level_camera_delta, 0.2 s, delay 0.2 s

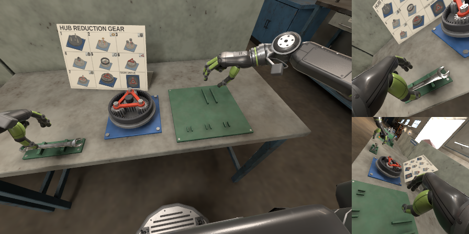R 143 321 448, -39 91 11, -88 -41 24, 45, tips 15 17 125, 24 77 125, 7 77 125, -10 40 66, -21 39 59. L -449 395 255, -1 100 3, 16 3 -99, 68, tips 15 -6 124, 24 -89 126, 7 -89 125, -10 -41 66, -21 -39 58. Base. Head -9 50. Camera 485, 0 77 64, 100 0 0

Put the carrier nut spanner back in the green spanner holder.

R500500500500500500501t501500500i500501500m500500500r500500499l500500500 L501456501500500500502t500501500i500499500m500499500r500500500l501500502 B500500500
